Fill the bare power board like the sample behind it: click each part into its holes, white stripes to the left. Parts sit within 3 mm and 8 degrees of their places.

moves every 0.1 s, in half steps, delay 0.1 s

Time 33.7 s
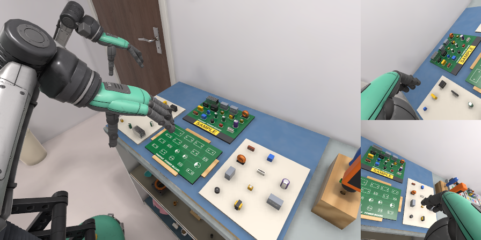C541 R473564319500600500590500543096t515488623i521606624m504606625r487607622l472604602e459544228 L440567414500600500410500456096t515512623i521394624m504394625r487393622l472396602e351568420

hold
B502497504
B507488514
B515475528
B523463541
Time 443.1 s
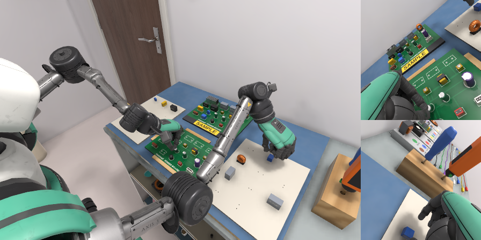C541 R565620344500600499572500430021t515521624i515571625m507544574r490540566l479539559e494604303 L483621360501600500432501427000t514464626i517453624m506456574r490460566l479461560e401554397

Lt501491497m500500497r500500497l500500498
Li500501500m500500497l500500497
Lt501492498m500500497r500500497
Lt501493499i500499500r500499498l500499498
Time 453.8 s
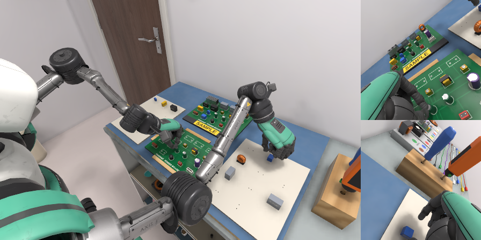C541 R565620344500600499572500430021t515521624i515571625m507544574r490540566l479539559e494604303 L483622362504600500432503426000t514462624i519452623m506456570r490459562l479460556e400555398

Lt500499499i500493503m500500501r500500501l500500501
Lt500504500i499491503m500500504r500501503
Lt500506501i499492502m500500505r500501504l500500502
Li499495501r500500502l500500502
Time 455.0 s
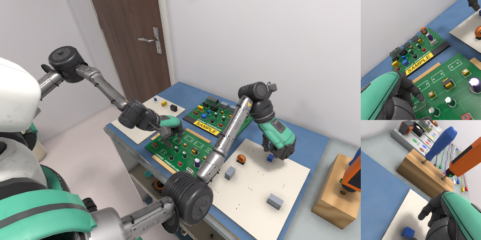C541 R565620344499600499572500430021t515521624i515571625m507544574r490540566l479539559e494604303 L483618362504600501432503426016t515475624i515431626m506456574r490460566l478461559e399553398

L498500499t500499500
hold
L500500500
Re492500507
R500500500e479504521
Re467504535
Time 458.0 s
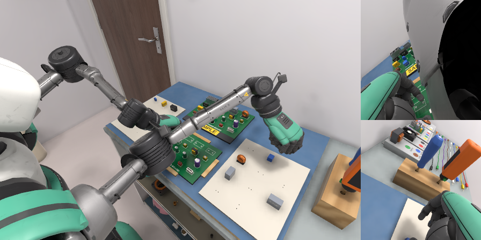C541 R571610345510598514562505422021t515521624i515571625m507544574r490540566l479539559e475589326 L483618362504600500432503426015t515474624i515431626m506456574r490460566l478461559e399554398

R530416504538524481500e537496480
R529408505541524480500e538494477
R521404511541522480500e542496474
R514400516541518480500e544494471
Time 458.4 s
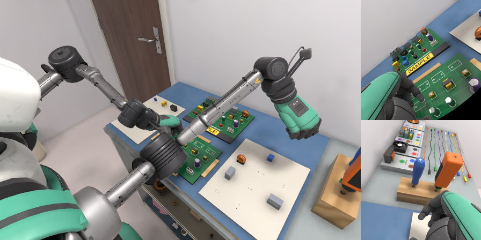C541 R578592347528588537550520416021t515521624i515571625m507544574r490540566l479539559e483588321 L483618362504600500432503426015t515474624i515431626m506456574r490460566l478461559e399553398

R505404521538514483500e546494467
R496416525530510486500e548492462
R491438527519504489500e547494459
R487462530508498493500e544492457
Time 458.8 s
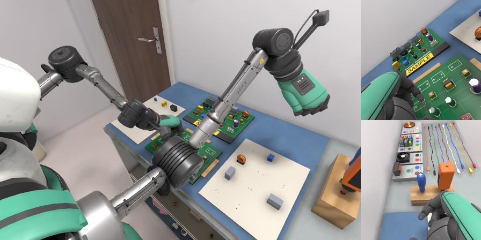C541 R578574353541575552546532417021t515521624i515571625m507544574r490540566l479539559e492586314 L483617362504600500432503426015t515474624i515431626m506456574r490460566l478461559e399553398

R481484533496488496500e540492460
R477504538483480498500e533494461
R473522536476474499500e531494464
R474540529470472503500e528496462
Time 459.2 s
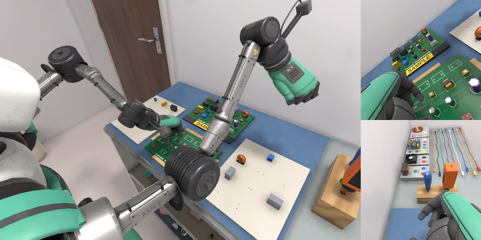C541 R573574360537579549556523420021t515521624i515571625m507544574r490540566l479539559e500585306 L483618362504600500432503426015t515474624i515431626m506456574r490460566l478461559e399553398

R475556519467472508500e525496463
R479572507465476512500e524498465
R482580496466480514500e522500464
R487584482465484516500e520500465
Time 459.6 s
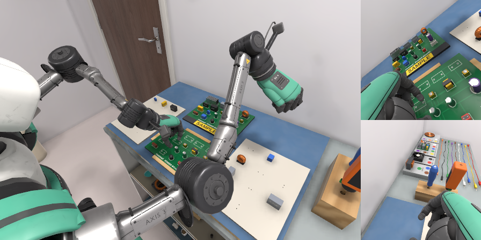C541 R568589362524591533568508427021t515521624i515571625m507544574r490540566l479539559e504584299 L483618362504600500432503426015t515474624i515431626m506456574r490460566l478461559e399553398

R489582472467488517500e516498468
R491578464471492517500e515498470
R492572462473494518500e513498470
R495564462476496517500e512500477
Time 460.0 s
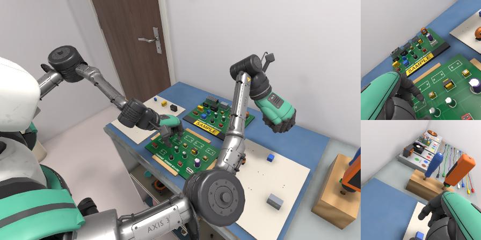C541 R566606354511599513572501430021t515521624i515571625m507544574r490540566l479539559e508584292 L483617362504600500432503426015t515474624i515431626m506456574r490460566l478461559e399553398

R496554462479498514500e510500480
R496542467485500513500e506500483
R496530473489500508500e506498487
R497520483493500505500
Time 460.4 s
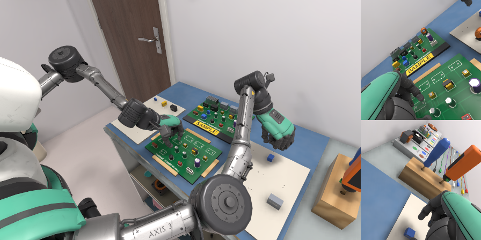C541 R565616347502600501572499431021t515521624i515571625m507544574r490540566l479539559e509584289 L483617362504600500432503426015t515474624i515431626m506456574r490460566l478461559e399553398

R499508493496500503500
hold
hold
hold
hold
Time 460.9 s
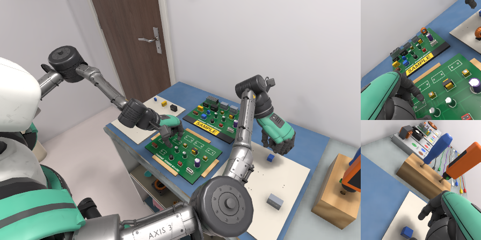C541 R565617346501600500572499431021t515521624i515571625m507544574r490540566l479539559e509584288 L483618362504600500432503426015t515474624i515431626m506456574r490460566l478461559e399553398

R500500500 L499498502t500501500i500499500
L498488508500506500500t500502500i500498500
R498502499 L494478521500514500500
R498504499 L487476554499532502500e431494535
R498508499 L478482588499552502500e398506547
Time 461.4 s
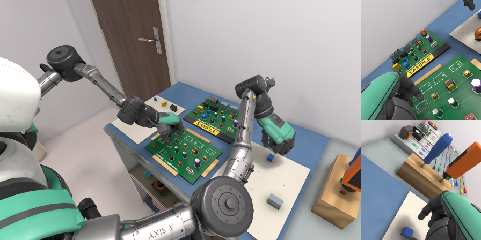C541 R565617346501600500572499431021t515521624i515571625m507544574r490540566l479539559e509585288 L482615365504600500427503431018t515476624i515429626m506456574r490460566l478461559e393553401

R499510502 L474488610499566502500e377518550
R499514502 L471496615499570502500e386534539
R500514500 L474498614500568500500e404534526
R501512498 L477498609501564498500
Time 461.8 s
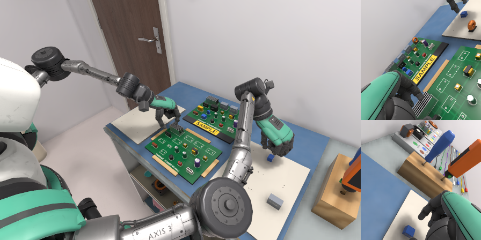C541 R564620346501600500572499431021t515521624i515571625m507544574r490540566l479539559e509586288 L477613388502600499404501471018t515476624i515429626m506456574r490460566l478461559e370558409

R499510497 L477502605501564498500
R500508500 L477506605502564501500
R500508500 L477508609504564502500
L477508614504568502500
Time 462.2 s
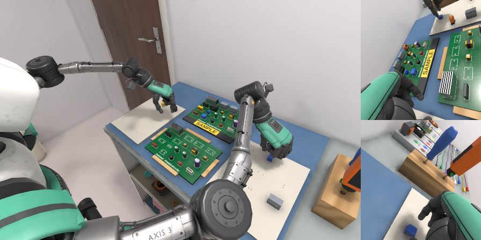C541 R565622346501600500572499431021t515521624i515571625m507544574r490540566l479539559e509587288 L472614410500600499401501515018t515476624i515429626m506456574r490460566l478461559e365566411

L476510611504568502500
R500500500 L478514601502564501500
L482516589503554499500
L487522563503538499500
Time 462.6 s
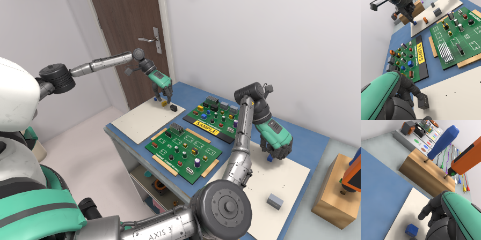C541 R565622346501600500572499431021t515521624i515571625m507544574r490540566l479539559e509587288 L467617432499600499418500557018t515476624i515429626m506456574r490460566l478461559e379572409

L491524536504522500500
L495516515504510502500
hold
hold
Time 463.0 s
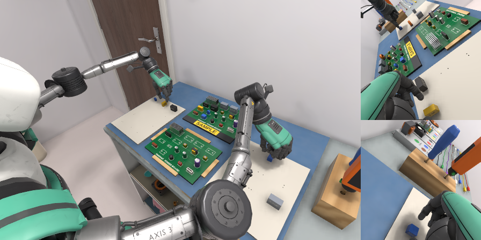C541 R565623346501600500572499431021t515521624i515571625m507544574r490540566l479539559e509587288 L466621438500600500427500569018t515476624i515429626m506456574r490460566l478461559e385574407

hold
hold
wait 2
L499498502
hold
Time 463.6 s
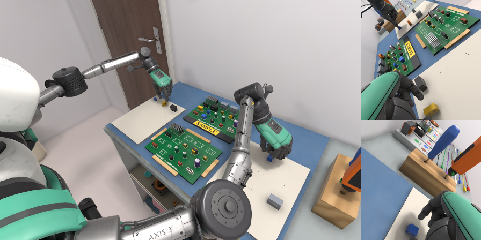C541 R565623346501600500572499431021t515521624i515571625m507544574r490540566l479539559e509587288 L466621439499600501427499568018t515476624i515429626m506456574r490460566l478461559e385574407

hold
hold
R501508498499498502500t500505500i500495500 L502512496498500499500t501495500i500505500
R501518498 L501524494e497506501
R501524498i500495500 L500528496t500495500e496508503
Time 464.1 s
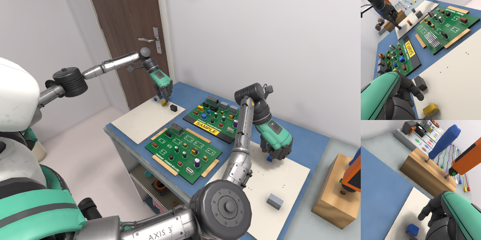C541 R565624346500600499573499432016t515525624i515568626m507544574r490540566l479539559e509588288 L466624438500600500427500568013t515473624i515432626m506456574r490460566l478461559e385574407

R500518500t500504500i500495500 L498522499t500496500i500505500e497506501
Rt500504500i500495500 Lt500496500i500505500
R498500499t500504500i500495500 L500502500i500505500
Rt499504500i500494500 Lt500496500i500505500
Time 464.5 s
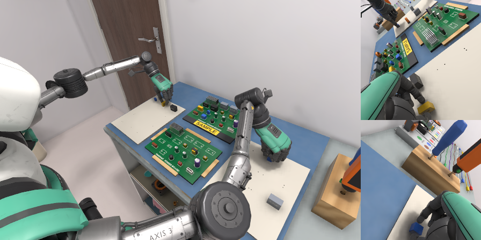C541 R565627346500600499573499432009t515529624i515563626m507544574r490540566l479539559e509589288 L466626438500600500427500568006t515469624i515438626m506456574r490460566l478461559e385575407

Rt500504500i501494500 Lt499496500i500505500
Rt500504500i501494500 Lt500496500i501505500
Rt500502499i500497499 Lt500496500i501506500
R500500500t501507498i501492497m500500499r500500499l500500499 Lt500497499i500504499
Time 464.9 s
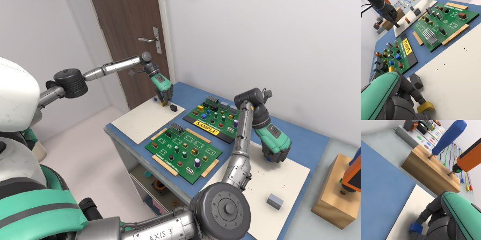C541 R565627346500600499573499432005t515531625i516559626m507544574r490540566l479539559e509589287 L466627438500600500427500568002t515466625i516442626m506456574r490460566l478461559e385575407

Rt501512496i502488495m500500497r500500497l500500497 Lt501493497i501508496m500500498r500500498l501500499
Rt501513496i502487495l501500497 Lt501488495i502513494m500500497r500500497l501500497
Rt501513496m500500497r500500497 L498500499t501487496
Rm500500497r500500497l501501498 Li502512496m500500497r500500497
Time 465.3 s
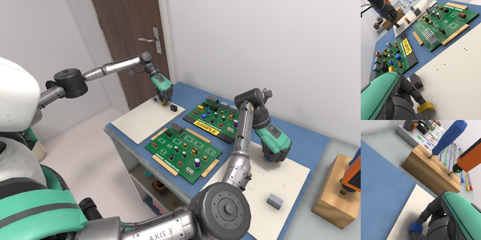C541 R565627346500600499573499432004t515532624i516558625m507544571r490540563l479539557e509589288 L466627438500600500427500568001t515465624i516443625m506456572r491460563l479461557e385575408

R499498502m500500497l500500498 Lm500500497r500500497l501500497
Rm500500497r500500497l500500498 Lm500500497
Rm500500497r500500497l500500498 Lm500500497r500500497
Lt502488496m500500497r499500497l500500498
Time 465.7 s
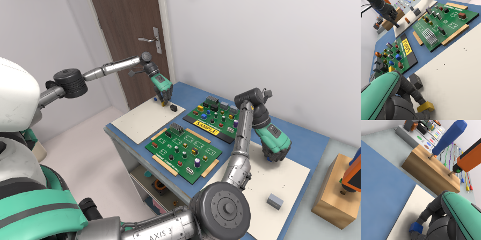C541 R565627346500600499573499431004t515532624i516558625m507544568r490540560l479540554e509589288 L466627438500600500427500568000t515465624i516443625m506456568r491460560l480461554e385575408

Rm500500497r500501498l500501498
R500494500 L500494500m500500497r500499498l500499498
R499488502m500500497r500501498l500501498 L500488500
R499476502 L502476501
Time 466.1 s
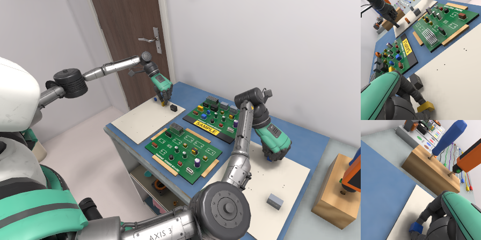C541 R565626346500600499573499432004t515532624i516558625m507544565r490541558l479541552e509588288 L466626438500600500427500568000t515465624i516443625m506456565r491460558l479460552e385575408

R497464501 L500464500m500499498r499499499l500499499
R498460499m500501499r499502499l500501499 L500460500
R499466497 L498466499
R501478498 L500478500m500500499r500499499l500499499
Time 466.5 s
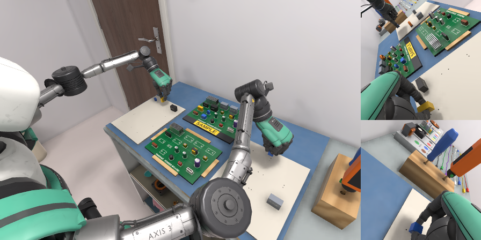C541 R564619346500600499573500432004t515532624i516558625m507545563r490542556l478542551e509586289 L466619438500600500427500568001t515465624i516443625m506455563r490459557l479459551e385572407

hold
hold
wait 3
L498500499
hold
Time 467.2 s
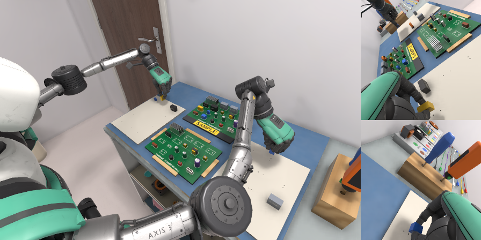C541 R565618346500600499573499432004t515532624i516558625m507545563r490542556l478542551e509585289 L466618438500600500427500568001t515465624i516443625m506455563r490458556l478458551e385572407

hold
hold
L499486488500492500500
L499476475500482500500
L501476453500466500500
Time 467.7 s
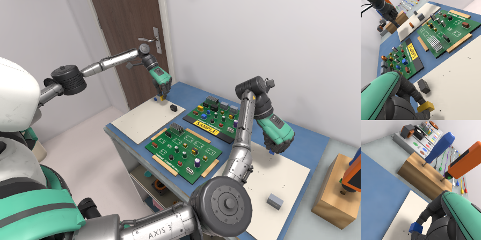C541 R565618346500600499573500432004t515532624i516558625m507545563r490542556l478542551e509585289 L466616437500600500425500566001t515465624i516443625m506455563r490458556l478458551e381571409

L500488433500452500500e409482517
L500494420498442499500
L500498411498436499500
L502500403498430499500
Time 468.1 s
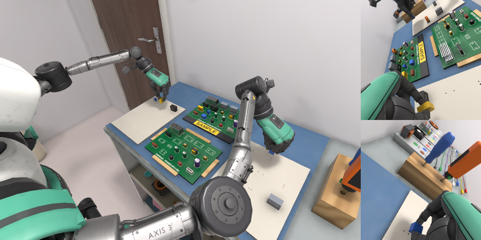C541 R565618346500600499573499432004t515532624i516558625m507545563r490542556l478542551e509585289 L466614424499600500407499536001t515465624i516443625m506455563r490458556l478458551e363567411

Rt502512497r500501500 L501504400498430499500
L501508400498432499500
L503510401498432499500
L503512401500430500500e536502500
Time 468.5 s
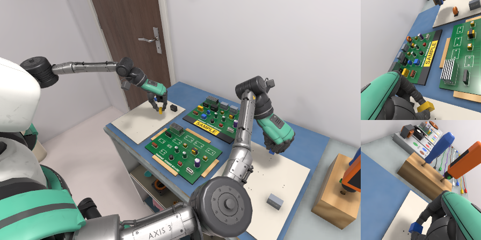C541 R565618346500600499573499432005t515532624i516558625m507545563r490543556l478542551e509585289 L466615404500600501401500487001t515465624i516443625m506455563r490458556l478458551e359561411

L505514402502426501500e564514501
L505520400503422499500e595506494
L505526409503428499500e606496486
L503530436500450500500e585502482
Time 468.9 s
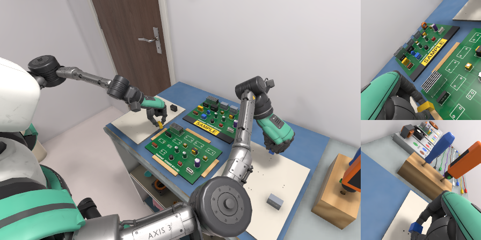C541 R564618346500600499573499432005t515532624i516558625m507545563r490543556l478542551e509585289 L467618383501600501421501439001t515465624i516443625m506455563r490458556l478458551e375562409

L501530467500472500500e551506488
L499518488500488500500
hold
hold
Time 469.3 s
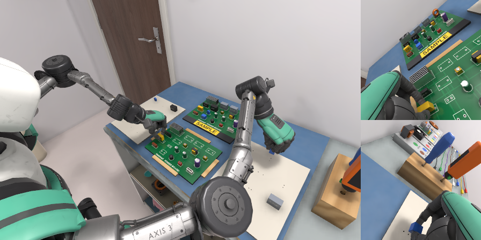C541 R565618346500600499573499432005t515532624i516558625m507545563r490543556l478542551e509585289 L468623377501600501433502426001t515465624i516443625m506455563r490458556l478458551e382563408

hold
L500502500
L500504500501500498500
L498506499
L498506499503500499500
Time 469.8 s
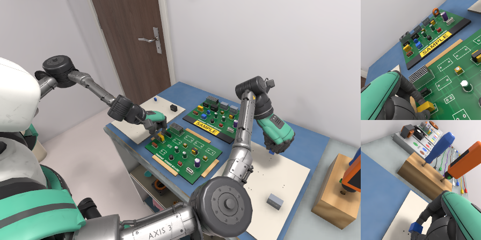C541 R565618346500600499573499432005t515532624i516558625m507545563r490543556l478542551e509585289 L468623377501600502433502426001t515465624i516443625m506455563r490458556l478458551e382563408

L500506500
L500506500
L500508500
L498510499
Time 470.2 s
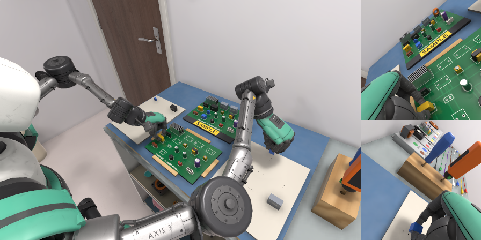C541 R565618346500600499573499432005t515532624i516558625m507545563r490543556l478542551e509585289 L468624377502600503433503426001t515465624i516443625m506455563r490458556l478458551e382564408

L498510499
hold
hold
L497512501t503480492i504520491m500500501r500499500l500500501
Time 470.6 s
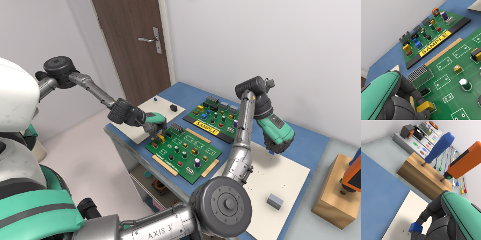C541 R564618346500600499573499432005t515532624i516558625m507545563r490543556l478542551e509585289 L468625377502600503433503426001t515465624i516443625m506455563r490458556l478458551e382564408

L497518501t504469486i506530484
L497520501t505468485i507532483
L497522501m500500499
hold
